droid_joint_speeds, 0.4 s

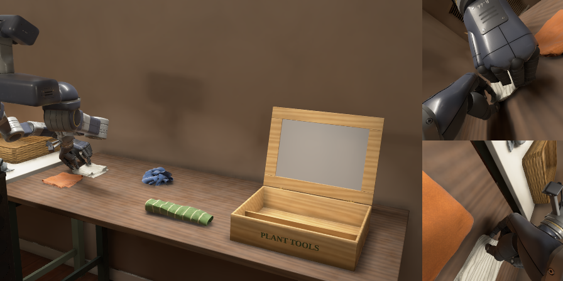R joints -23 70 -86 45 53 -56 -17, 524 195 846, 39 -37 -84, 15 93 -34, 7, tips 15 31 124, 16 63 127, 7 44 70, -10 40 61, -21 40 56. L joints 29 60 -56 23 108 -83 -119, 612 197 847, 21 -37 -90, 7 93 -36, 6, tips 15 -32 124, 17 -62 126, 7 -44 71, -10 -41 61, -22 -39 55. Torso joints 604. Base. Camera -999 -1355 1538, 86 45 -25, 47 -88 2

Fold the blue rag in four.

[-0.04, 0.02, 0.02, -0.04, 0.02, -0.01, -0.02, 0.81, 0.000, 0.001, -0.001, 0.001, -0.004, -0.003, -0.002, -0.004, 0.008, 0.000, 0.000, 0.000, -0.001, 0.001, 0.006, 0.01, 0.02, 0.01, -0.01, 0.00, -0.03, 0.00, 0.80, -0.001, 0.002, -0.002, -0.004, -0.002, -0.003, 0.000, 0.004, 0.003, 0.000, 0.000, 0.003, -0.002, -0.001, 0.003, 0.000, 0.000, 0.000, 0.000]
